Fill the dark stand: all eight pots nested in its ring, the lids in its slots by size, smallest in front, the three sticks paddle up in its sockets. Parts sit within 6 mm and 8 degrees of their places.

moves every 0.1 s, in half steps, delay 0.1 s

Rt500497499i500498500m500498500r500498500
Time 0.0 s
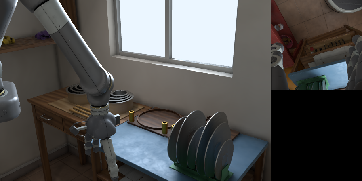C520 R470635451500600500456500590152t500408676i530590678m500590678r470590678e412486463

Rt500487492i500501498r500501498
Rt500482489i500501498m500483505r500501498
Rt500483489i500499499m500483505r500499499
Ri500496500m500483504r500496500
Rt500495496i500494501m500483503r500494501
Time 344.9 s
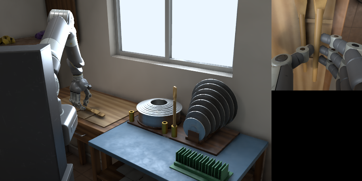C520 R415657643504600505433507426009t500483675i530516678m500515678r470515678e418526563

R534462477493494487500
R530478477491490475500
R542484468489488468500
R561482457488486466500
R573482449488484466500
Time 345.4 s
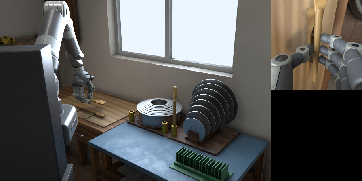C520 R426650636522598500441513420009t500483675i530516678m500515678r470515678e412520559

R576482445490484465500
R576482445489486464500
R576482445489486464500
R576482445487486464500
R578482445487486464500
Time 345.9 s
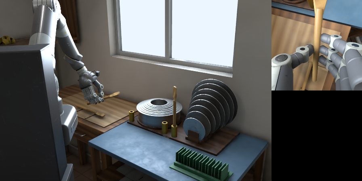C520 R450645619554584496461521411009t500483675i530516678m500515678r470515678e404515554

R576482445489486464500e454500495
R576482445489484464500e450506497
R578482445489484464500
R578484445487486464500
R578484445487486464500
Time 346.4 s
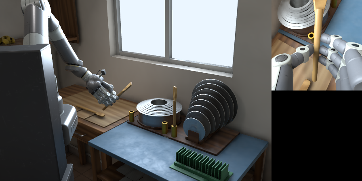C520 R469640606576565498479522405009t500483675i530516678m500515678r470515678e393516553

R578484445489486464500
R577484443489484464500
R577484443489484464500
R579484442490486465500
R580484444490486465500
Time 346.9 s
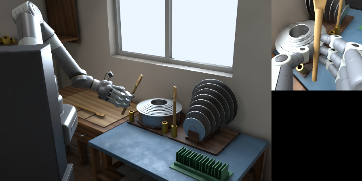C520 R491634591593537504498515401009t500483675i530516678m500515678r470515678e381528558

R579484442489484464500
R576484445489484464500
R568488453490486465500
R558492460489486470500e502604535
R549496470493490479500e514582527
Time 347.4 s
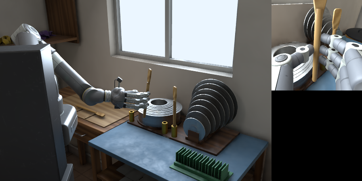C520 R511630577599507515515503401009t500483675i530516678m500515678r470515678e376555568

R546502480497494486500e519564523
R558510490e538552525
R571518498e558542526
R560518502e553532519
R537512504e534518511
